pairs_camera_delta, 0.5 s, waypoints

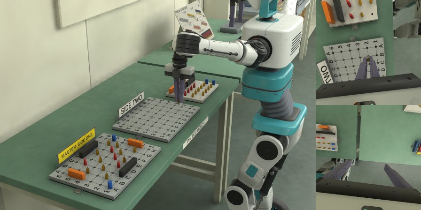R 443 -471 2371, 0 91 42, 50 -37 79, 128. L 99 -26 1950, 1 90 43, 89 19 -41, 10. Base. Camera 856, -1 -91 -42

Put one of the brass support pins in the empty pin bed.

R: position x=+0 y=+0 z=+0 | L: position x=-1 y=+20 z=+8 rotation rx=-0.3 ry=+0.0 rz=-0.1 grip=-10 | base forward=-1 left=+0 turn_left=+0.0
